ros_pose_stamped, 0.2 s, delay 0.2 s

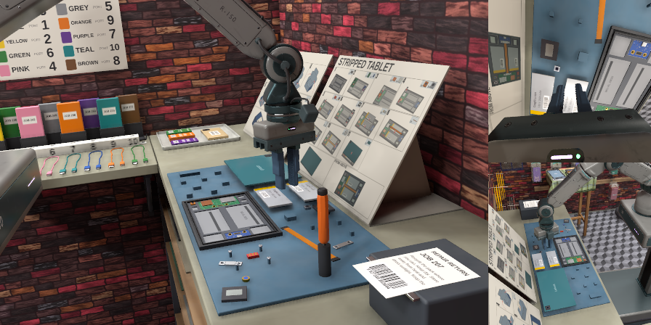R 636 108 62, 0 0 -100, -94 -34 0, 20. Base. Camera 406 -747 359, 17 95 -28, 98 -19 -8
pose: {position: {x: 0.6355, y: 0.1083, z: 0.0616}, orientation: {x: 0.819, y: -0.574, z: -0.002, w: 0.001}}
gripper: {position: 0.0200}
base: {forward: 0.0000, left: 0.0000, turn_left: 0.000}

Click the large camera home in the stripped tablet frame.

pose: {position: {x: 0.6681, y: 0.0930, z: 0.0412}, orientation: {x: 0.722, y: -0.691, z: -0.001, w: 0.000}}
